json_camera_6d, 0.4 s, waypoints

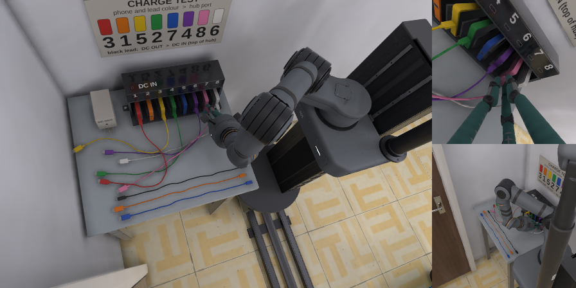R -27 -126 1032, -35 -50 79, -5 -83 -55, 15. Base. Camera 960, 17 -38 -91
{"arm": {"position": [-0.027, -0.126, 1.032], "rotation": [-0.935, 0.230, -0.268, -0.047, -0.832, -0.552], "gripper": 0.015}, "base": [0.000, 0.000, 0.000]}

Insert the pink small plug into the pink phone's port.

{"arm": {"position": [-0.028, -0.130, 1.033], "rotation": [-0.936, 0.232, -0.265, -0.047, -0.827, -0.560], "gripper": 0.000}, "base": [0.000, 0.000, 0.000]}
